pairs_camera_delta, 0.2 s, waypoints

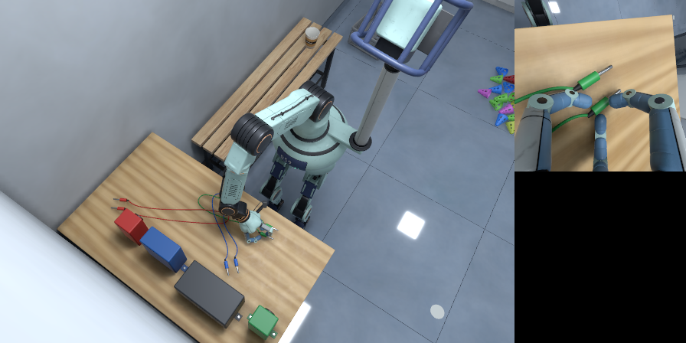R 28 254 1608, 52 55 65, 9 72 -69, 28, tips 0 -22 132, 19 11 132, -19 11 132. Base. Camera 1551, 2 -46 -89

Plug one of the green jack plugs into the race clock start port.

position x=+0 y=+1 z=+1 rotation rx=-0.2 ry=+0.0 rz=-0.2 grip=+1 thumb thumb_x=+0 thumb_y=+0 thumb_z=+1 index index_x=+0 index_y=+0 index_z=+0 middle middle_x=+0 middle_y=+0 middle_z=+0 | base forward=+0 left=+0 turn_left=+0.0
